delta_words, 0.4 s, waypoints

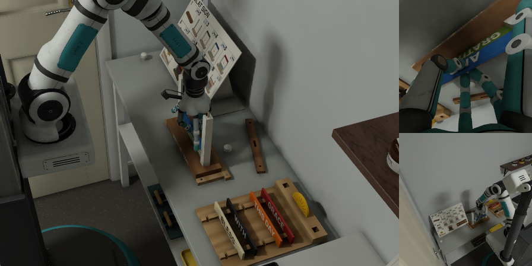R 33 1256 1354, 1 100 0, 92 -1 39, 13, tips 0 -15 146, 100 -33 140, 8 12 146, -9 11 146, -89 -29 145. Base. Camera 1360, 3 69 73, 100 -4 0

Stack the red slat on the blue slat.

R left 16 up 34 near 13 tipaway 0 open 1t500499501i508497493m501501501r500501500l479493487 B500500500
